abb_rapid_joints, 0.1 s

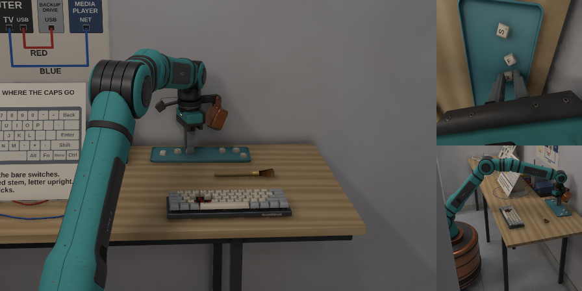R joints -30 36 69 0 76 56, 868 458 777, 0 0 -100, 45 89 -1, 17. Base. Camera -563 -982 1486, 69 64 -33, 68 -73 1
MoveAbsJ [-29.6,35.6,68.6,-0.1,75.8,56.2], vmax, fine, tool0;
g_MoveTo 17.0;
Set_base [0.0,0.0,0.0];

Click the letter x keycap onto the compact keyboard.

MoveAbsJ [-29.6,35.5,68.3,-0.1,76.2,56.3], vmax, fine, tool0;
g_MoveTo 11.5;
Set_base [0.0,0.1,0.0];
